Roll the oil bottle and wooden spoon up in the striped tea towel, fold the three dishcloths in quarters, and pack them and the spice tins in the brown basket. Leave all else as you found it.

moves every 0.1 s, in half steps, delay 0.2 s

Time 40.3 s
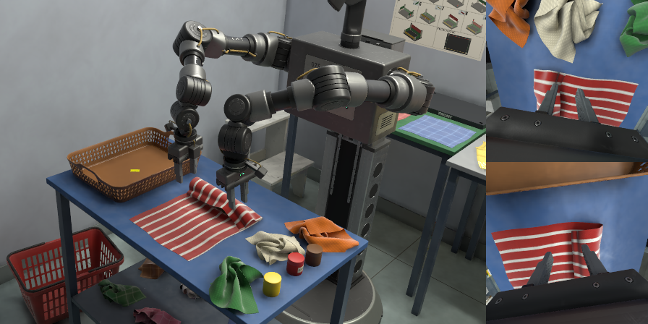C528 R470715624502600507556493582062e468621675 L511712584510599509423513438034e563621586

R514496508488474514500 L527480480497524505500
R517494507487474516500 L528480481497524505500
R519492508487474516500e496480516 L531480480496524507500
R517494507488472514500e497482514 L530480482496522507500
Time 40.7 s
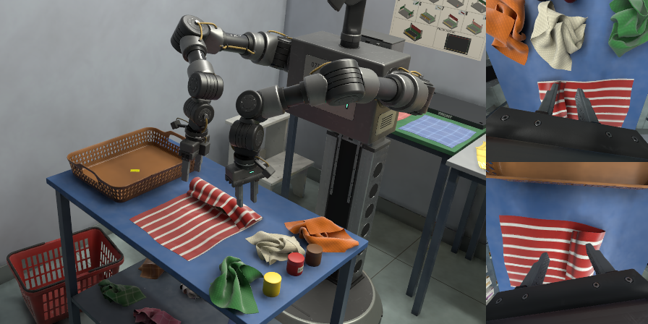C528 R473714626491600497539506592070e466618680 L517708580507600506413509452034e570614580

R518494505488472514500 L528480481497522505500
R518494505488474514500 L527482483497522505500
R518494505488474514500 L527482480497522505500
R517496507487474516500 L528482481497522505500
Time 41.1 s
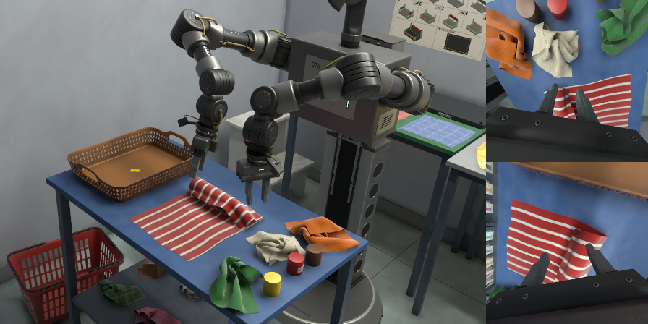C528 R477712627481597485518519597070e465614683 L523704576503600502405503468034e578608575

R518498505492474519500 L525486486498524504500
R517502502498476521500 L523492492500524500500
R518506501499476522500 L521494491500522500500
R521506500499476522500 L521496491500522500500
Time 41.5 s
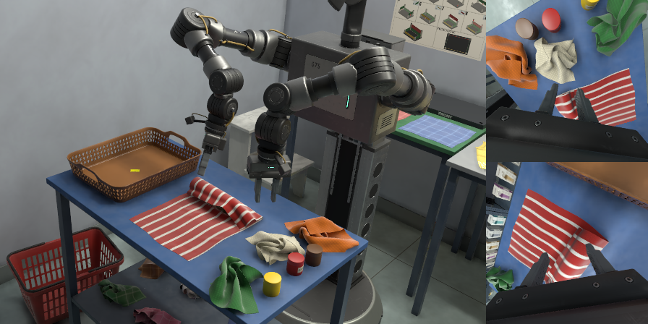C528 R481712628473593474496526596070e465613684 L529700573500600500401500485034e585603571

R520504501501476523500 L520494493500524500500
R520504501500476525500 L522492493500524500500
R518504501498476524500e540498451 L522494493500522500500
R518506501499478522500 L522496493500522500500
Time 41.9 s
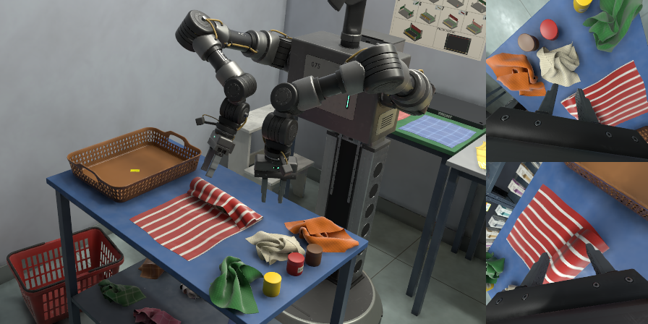C528 R485713628463587468474524594070e470613676 L533699571500600500400499502034e589600570

R518504501501478523500 L520494493500522500500
R521504500501476523500 L520494493500522500500
R522504501499476522500e568502441 L520494493500524500500
R521506502498476524500e587498431 L523494492500524500500
